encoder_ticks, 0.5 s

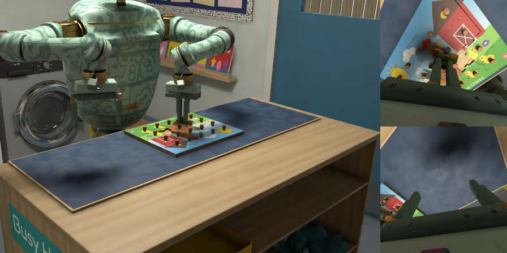R joints 106 67 -92 104 -124 113 25, 482 -367 140, 0 0 -100, -42 -91 0, 110. L joints 99 6 -94 85 -124 101 -14, 488 -37 84, 3 -2 -100, -89 -46 -1, 11. Torso joints 265. Base. Camera 1514 -1016 560, -67 66 -34, 70 72 3
3249,2811,1005,3232,635,3331,2331,110,3178,2115,977,3017,642,3199,1884,11,265,0,0,2048

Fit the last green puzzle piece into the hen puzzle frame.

3248,2811,1005,3234,634,3330,2332,110,3162,2091,939,3098,648,3147,1749,0,265,0,0,2048
